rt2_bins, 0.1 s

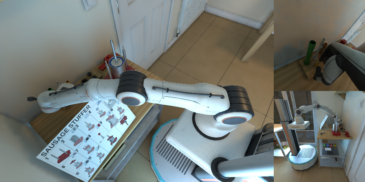R 811 342 803, 21 14 -97, 53 -85 -1, 11, tips 24 44 155, 25 91 156, 9 62 105, -14 57 94, -30 55 84. Base. Camera 157 374 1614, 36 -37 -86, -77 -63 -5

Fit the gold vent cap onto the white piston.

0 129 129 123 128 128 128 235 128 128 128 128 128 128 128 128 128 128 128 128 128 128 128 128 128 128
